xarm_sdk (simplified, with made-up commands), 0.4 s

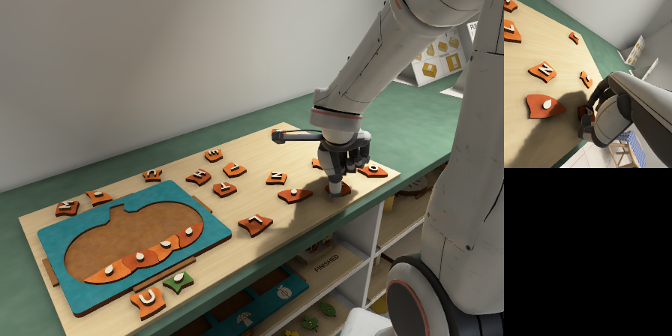R 309 -401 824, -13 -9 -99, 29 -95 5, 11, tips 24 43 155, 25 90 157, 9 62 106, -14 57 94, -30 55 85. Base. Camera 110 336 1313, 43 -75 -50, -87 -49 -3
arm.set_servo_cartesian([309.4, -400.9, 824.4, 176.9, 8.5, 16.6])
arm.set_gripper_position(69)
arm.move_thumb(24.4, 43.4, 154.7)
arm.move_index(25.1, 89.9, 156.8)
arm.move_middle(9.0, 61.6, 105.5)
arm.move_ring(-14.1, 57.3, 94.0)
arm.move_little(-30.2, 55.5, 84.6)
base.move(0.0, 0.0, 0.0)

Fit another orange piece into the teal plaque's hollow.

arm.set_servo_cartesian([309.5, -400.9, 824.5, 176.9, 8.6, 16.7])
arm.set_gripper_position(10)
arm.move_thumb(24.4, 49.4, 154.7)
arm.move_index(25.6, 82.6, 156.9)
arm.move_middle(8.9, 61.7, 104.8)
arm.move_ring(-14.1, 57.4, 93.6)
arm.move_little(-30.4, 55.5, 84.6)
base.move(-0.1, -0.1, 0.0)
